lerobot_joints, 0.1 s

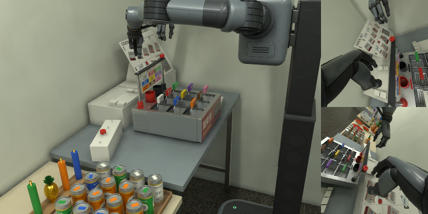R joints 64 81 -56 93 122 -67 -48, 594 -292 404, 0 0 -100, 34 94 0, 38, tips 16 20 124, 26 75 125, 6 75 125, -13 40 66. L joints 90 50 -86 97 91 -42 11, 625 -12 377, 1 1 -100, -55 83 0, 39, tips 17 -19 124, 26 -75 125, 6 -74 125, -13 -40 66. Torso joints 785. Base. Camera -81 1285 741, 39 -83 -40, -91 -40 -5
{"right_j1.pos": 64.2, "right_j2.pos": 81.1, "right_j3.pos": -56.3, "right_j4.pos": 92.9, "right_j5.pos": 121.6, "right_j6.pos": -67.0, "right_j7.pos": -48.2, "right_grip.pos": 40, "right_thumb_x.pos": 16.3, "right_thumb_y.pos": 19.7, "right_thumb_z.pos": 123.5, "right_index_x.pos": 26.0, "right_index_y.pos": 74.6, "right_index_z.pos": 124.8, "right_middle_x.pos": 5.6, "right_middle_y.pos": 74.7, "right_middle_z.pos": 124.6, "right_ring_x.pos": -13.1, "right_ring_y.pos": 40.1, "right_ring_z.pos": 66.2, "left_j1.pos": 89.9, "left_j2.pos": 50.4, "left_j3.pos": -86.1, "left_j4.pos": 97.4, "left_j5.pos": 90.6, "left_j6.pos": -41.9, "left_j7.pos": 10.9, "left_grip.pos": 41, "left_thumb_x.pos": 16.8, "left_thumb_y.pos": -19.1, "left_thumb_z.pos": 123.8, "left_index_x.pos": 26.0, "left_index_y.pos": -74.5, "left_index_z.pos": 124.8, "left_middle_x.pos": 5.6, "left_middle_y.pos": -74.4, "left_middle_z.pos": 124.6, "left_ring_x.pos": -13.1, "left_ring_y.pos": -40.3, "left_ring_z.pos": 66.5, "t1.pos": 785.4, "forward.pos": 0.0, "left.pos": 0.0, "turn_left.pos": 0.0}

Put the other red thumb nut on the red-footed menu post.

{"right_j1.pos": 66.8, "right_j2.pos": 71.0, "right_j3.pos": -55.5, "right_j4.pos": 83.8, "right_j5.pos": 124.0, "right_j6.pos": -80.8, "right_j7.pos": -66.7, "right_grip.pos": 40, "right_thumb_x.pos": 17.1, "right_thumb_y.pos": 19.9, "right_thumb_z.pos": 123.5, "right_index_x.pos": 25.9, "right_index_y.pos": 75.0, "right_index_z.pos": 124.8, "right_middle_x.pos": 5.6, "right_middle_y.pos": 74.7, "right_middle_z.pos": 124.6, "right_ring_x.pos": -13.2, "right_ring_y.pos": 40.1, "right_ring_z.pos": 66.3, "left_j1.pos": 89.3, "left_j2.pos": 58.9, "left_j3.pos": -89.1, "left_j4.pos": 102.1, "left_j5.pos": 83.8, "left_j6.pos": -40.9, "left_j7.pos": 23.5, "left_grip.pos": 41, "left_thumb_x.pos": 16.7, "left_thumb_y.pos": -18.4, "left_thumb_z.pos": 123.8, "left_index_x.pos": 26.1, "left_index_y.pos": -74.9, "left_index_z.pos": 124.8, "left_middle_x.pos": 5.6, "left_middle_y.pos": -75.0, "left_middle_z.pos": 124.6, "left_ring_x.pos": -13.3, "left_ring_y.pos": -40.4, "left_ring_z.pos": 66.0, "t1.pos": 785.4, "forward.pos": -0.1, "left.pos": 0.0, "turn_left.pos": 0.0}
